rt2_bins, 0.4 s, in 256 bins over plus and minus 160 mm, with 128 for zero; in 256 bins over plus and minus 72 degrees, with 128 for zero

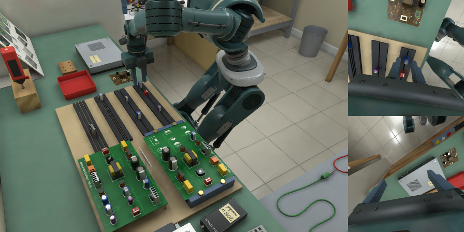R 401 -229 218, 0 0 -100, 0 100 0, 110. L 368 127 56, 1 0 -100, -93 -36 -1, 29. Base. Camera 371 1035 656, -12 -74 -66, -99 15 0

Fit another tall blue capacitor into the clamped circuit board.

0 128 128 128 128 128 128 0 128 128 124 128 128 128 189 128 128 128
